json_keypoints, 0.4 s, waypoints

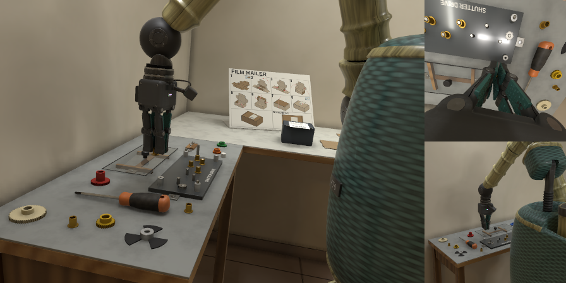R 582 -88 96, 0 0 -100, 24 97 0, 4. Base. Camera 405 589 293, 7 -97 -25, -99 -9 9
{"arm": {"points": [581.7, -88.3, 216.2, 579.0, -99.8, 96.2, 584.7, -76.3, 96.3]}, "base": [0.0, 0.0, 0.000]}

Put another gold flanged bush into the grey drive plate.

{"arm": {"points": [522.4, -139.0, 206.3, 519.4, -148.6, 86.3, 525.5, -129.5, 86.3]}}
